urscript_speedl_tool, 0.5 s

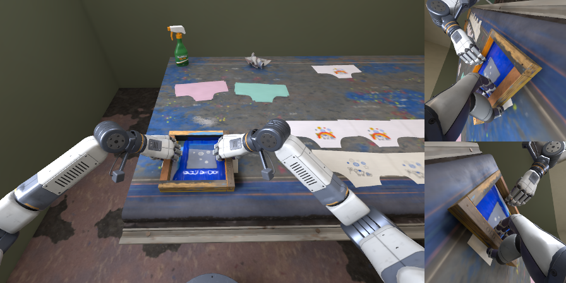R 58 533 390, 0 92 39, -100 0 -1, 29, tips 15 25 124, 21 68 125, 5 69 125, -12 68 121, -28 66 109. L -160 533 386, 0 92 39, -100 0 -1, 29, tips 15 -25 124, 21 -69 126, 4 -69 125, -13 -69 122, -28 -66 110. Base. Head 0 49. Camera 556, 0 75 66, 100 0 0

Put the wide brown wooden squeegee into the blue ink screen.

speedl(in_tool([-0.005, 0.000, -0.013, 0.00, 0.00, 0.00]), a=5) # right
rq_move(151) # right
set_thumb([0.000, 0.000, 0.000]) # right
set_index([0.000, 0.002, 0.000]) # right
set_middle([0.000, 0.000, 0.000]) # right
set_ring([0.000, 0.000, 0.000]) # right
set_little([0.003, 0.005, 0.000]) # right
speedl(in_tool([-0.005, 0.000, -0.011, 0.00, 0.00, 0.00]), a=5) # left
rq_move(153) # left
set_thumb([0.000, 0.000, 0.000]) # left
set_index([0.000, -0.002, 0.000]) # left
set_middle([0.000, 0.001, 0.000]) # left
set_ring([0.000, 0.000, 0.000]) # left
set_little([0.004, -0.005, 0.000]) # left
set_base([0.000, 0.000, 0.000])
set_head([0.00, 0.00])
